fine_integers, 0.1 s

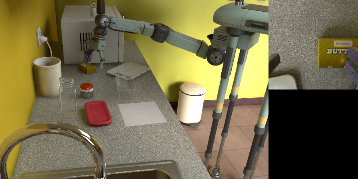R 714 545 55, 5 27 -96, 98 -19 0, 120. Camera -315 1574 647, 52 -72 -46, -80 -60 4
71438,54506,5541,-22742,-18692,-3178,11996

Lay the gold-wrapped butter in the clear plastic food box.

71408,54554,5606,-22723,-18706,-3226,11997
